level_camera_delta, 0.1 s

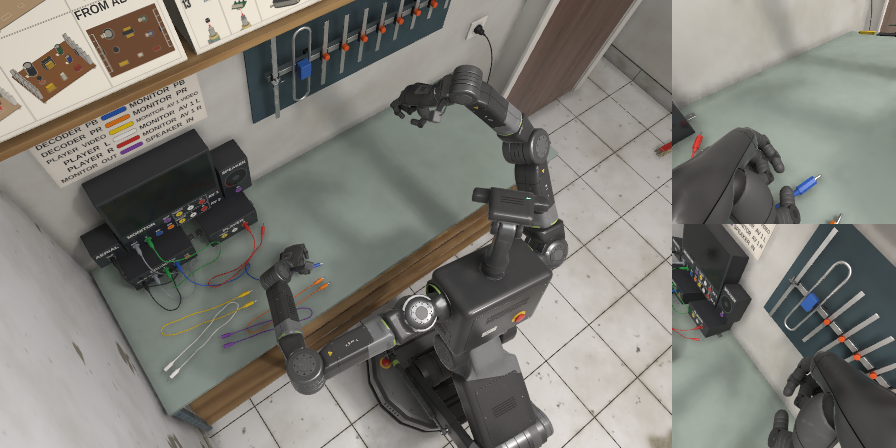R 258 1077 849, 0 100 0, -83 0 55, 8, tips 18 31 106, 18 64 108, 7 43 74, -10 40 66, -22 39 60. L 6 1573 637, 49 87 6, 13 0 -99, 8, tips 18 -30 106, 18 -63 107, 6 -43 75, -10 -40 66, -21 -39 60. Base. Camera 1604, 6 89 45, 100 -6 0

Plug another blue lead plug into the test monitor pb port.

R500500500500500500501t500500500i500500500m500500500r500500500l500500500 L508509501500490500501t500500499i500500500m500500500r499500500l500500501 B500500500
